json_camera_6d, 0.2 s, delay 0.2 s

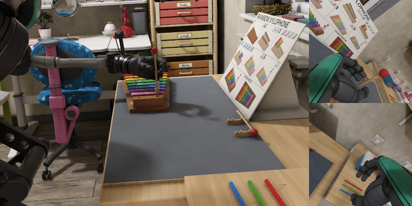R 42 -179 657, 5 95 30, 100 -6 3, 36, tips 15 21 124, 24 73 125, 6 72 125, -10 40 66, -21 39 60. L 4 -108 1234, 21 26 -94, -98 6 -21, 20, tips 15 -29 124, 23 -64 125, 6 -64 125, -10 -41 63, -21 -38 58. Camera 403, -5 -95 -29
{"right": {"position": [0.042, -0.179, 0.657], "rotation": [-0.045, -0.296, 0.954, 0.998, -0.062, 0.028], "gripper": 0.036, "thumb": [0.015, 0.021, 0.124], "index": [0.024, 0.073, 0.125], "middle": [0.006, 0.072, 0.125], "ring": [-0.010, 0.040, 0.066], "little": [-0.021, 0.039, 0.060]}, "left": {"position": [0.004, -0.108, 1.234], "rotation": [0.000, -0.963, -0.269, -0.977, 0.057, -0.206], "gripper": 0.020, "thumb": [0.015, -0.029, 0.124], "index": [0.023, -0.064, 0.125], "middle": [0.006, -0.064, 0.125], "ring": [-0.010, -0.041, 0.063], "little": [-0.021, -0.038, 0.058]}}

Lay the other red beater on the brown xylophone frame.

{"right": {"position": [0.042, -0.179, 0.657], "rotation": [-0.045, -0.296, 0.954, 0.998, -0.062, 0.028], "gripper": 0.036, "thumb": [0.015, 0.022, 0.124], "index": [0.024, 0.072, 0.125], "middle": [0.006, 0.072, 0.125], "ring": [-0.010, 0.040, 0.066], "little": [-0.021, 0.040, 0.060]}, "left": {"position": [-0.005, -0.128, 1.269], "rotation": [0.000, -0.963, -0.269, -0.977, 0.057, -0.206], "gripper": 0.016, "thumb": [0.015, -0.032, 0.124], "index": [0.023, -0.063, 0.125], "middle": [0.006, -0.063, 0.125], "ring": [-0.010, -0.041, 0.066], "little": [-0.021, -0.040, 0.059]}}
